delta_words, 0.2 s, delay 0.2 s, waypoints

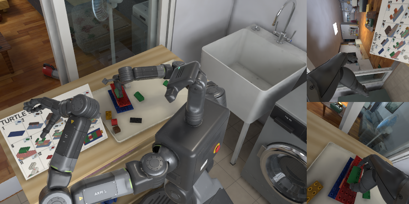R -149 1104 1157, 0 100 1, -39 -1 92, 39, tips 16 10 124, 15 83 125, 6 45 63, -10 43 56, -22 42 51. L -373 789 655, -71 63 -33, 52 15 -84, 96, tips 15 12 123, 21 -106 124, 4 -106 125, -13 -107 122, -28 -104 102. Base. Camera 1201, 3 72 70, 100 -4 0

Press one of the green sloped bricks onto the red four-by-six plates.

R left 1 down 3 near 2 tipaway 0 close 14t500518498i501483498m500500501r500500500l500500500 L right 0 tipaway 0 B500500500
